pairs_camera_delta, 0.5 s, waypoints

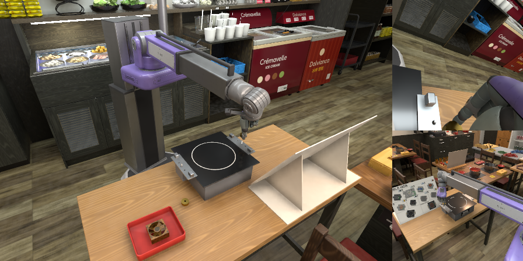R 191 14 946, 1 84 54, 12 -54 84, 4, tips 15 31 121, 15 67 123, 7 33 70, -8 29 64, -17 31 57. Base. Camera 668, 0 -84 -54

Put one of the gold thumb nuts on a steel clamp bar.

position x=+0 y=+7 z=+9 rotation rx=+0.3 ry=-2.6 rz=-1.3 grip=-4 thumb thumb_x=+1 thumb_y=+12 thumb_z=-4 index index_x=+2 index_y=-12 index_z=-2 middle middle_x=+0 middle_y=+0 middle_z=+1 ring ring_x=+0 ring_y=+0 ring_z=-1 little little_x=+1 little_y=+0 little_z=+1 | base forward=+0 left=+0 turn_left=+0.0
